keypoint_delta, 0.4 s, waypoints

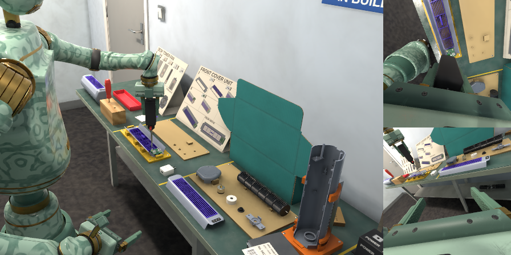R -190 740 839, 47 25 85, 83 20 -52, 110. L -153 606 1357, 0 100 0, 100 0 1, 42. Base. Camera 814, 1 44 90, 100 -2 0

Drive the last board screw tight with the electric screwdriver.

R500500500 L500509499490500500510500501 B500500500
